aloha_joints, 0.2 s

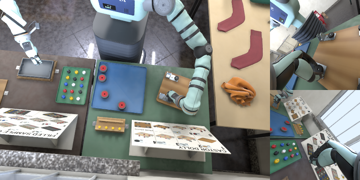R joints 47 104 -43 124 104 -35 13, 471 -300 218, 14 10 -98, 81 57 17, 0, tips 12 34 104, 18 42 105, 4 41 105. L joints 42 64 -32 71 149 -128 -73, 440 399 42, 0 -1 -100, 62 78 0, 14, tips 14 -21 105, 13 -58 105, 6 -36 56. Torso joints 209. Base. Camera 794 205 1065, -33 -2 -94, -22 97 6
[0.727, 1.112, -0.556, 1.247, 2.599, -2.242, -1.272, 0.17, 0.014, -0.021, 0.105, 0.013, -0.058, 0.105, 0.006, -0.036, 0.056, 0.825, 1.810, -0.743, 2.159, 1.823, -0.613, 0.229, 0.00, 0.012, 0.034, 0.104, 0.018, 0.042, 0.105, 0.004, 0.041, 0.105, 0.209, 0.000, 0.000, 0.000]

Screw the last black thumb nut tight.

[0.561, 1.172, -0.422, 1.360, 2.472, -1.884, -1.102, 0.17, 0.013, -0.022, 0.104, 0.013, -0.059, 0.105, 0.005, -0.037, 0.056, 0.824, 1.812, -0.743, 2.160, 1.824, -0.611, 0.227, 0.00, 0.013, 0.038, 0.103, 0.017, 0.039, 0.105, 0.004, 0.040, 0.105, 0.209, 0.000, 0.000, -0.001]
